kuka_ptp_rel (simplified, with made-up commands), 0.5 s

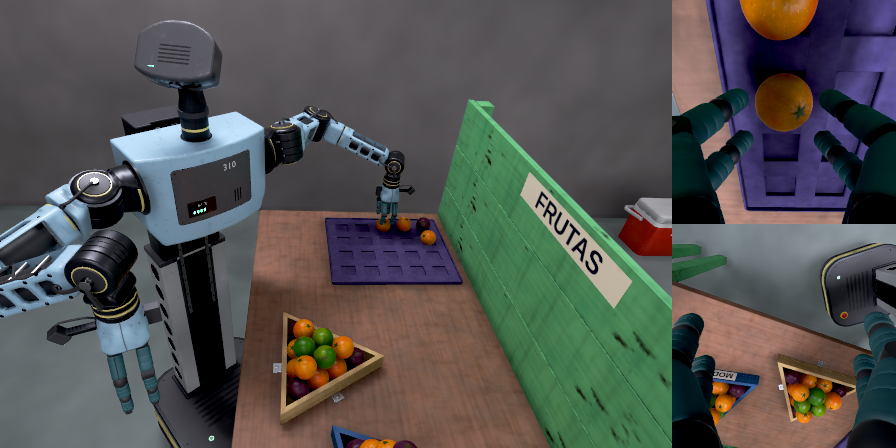R joints 66 70 -44 116 93 -115 -119, 402 -316 324, 0 0 -100, -96 29 0, 112, tips 19 -66 131, 19 66 131, -19 66 131, -19 -66 131. L joints 102 129 -119 90 -98 71 -73, 141 654 69, 0 0 -100, 79 -62 0, 50, tips 19 33 131, 19 -33 131, -19 -33 131, -19 33 131. Torso joints 753. Base. Camera 891 -398 928, -56 59 -58, 68 73 8

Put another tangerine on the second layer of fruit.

R: PTP_REL {A1 -0.10, A2 0.08, A3 -0.02, A4 0.05, A5 -0.03, A6 0.13, A7 -0.05}
L: PTP_REL {A1 2.62, A2 -1.01, A3 -4.81, A4 -2.53, A5 -0.54, A6 -2.87, A7 -0.43}
L: GRIP(45.0)
L: SET_thumb({thumb_x 0.0, thumb_y -1.3, thumb_z 0.0})
L: SET_index({index_x 0.0, index_y -0.8, index_z 1.1})
L: SET_middle({middle_x 0.0, middle_y -1.3, middle_z 0.6})
L: SET_ring({ring_x 0.0, ring_y 1.9, ring_z 0.1})
